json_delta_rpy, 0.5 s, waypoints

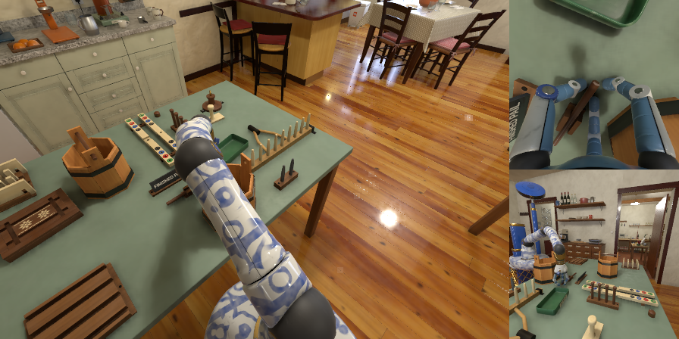R 663 -34 16, 2 0 -100, -96 -27 -1, 28, tips 0 -22 147, 19 11 147, -19 11 147. Base. Camera 11 113 730, 61 -33 -72, -47 -88 0

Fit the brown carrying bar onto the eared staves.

{"arm": {"position": {"x": 0.0, "y": 0.0, "z": 2.0}, "rotation": {"roll": -0.2, "pitch": 0.6, "yaw": -0.5}, "grip": 0.08, "thumb": {"thumb_x": 0.0, "thumb_y": 9.6, "thumb_z": -2.1}, "index": {"index_x": -10.6, "index_y": -6.2, "index_z": -2.7}, "middle": {"middle_x": 9.2, "middle_y": -5.9, "middle_z": -2.7}}, "base": {"forward": -0.1, "left": 0.1, "turn_left": 0.0}}
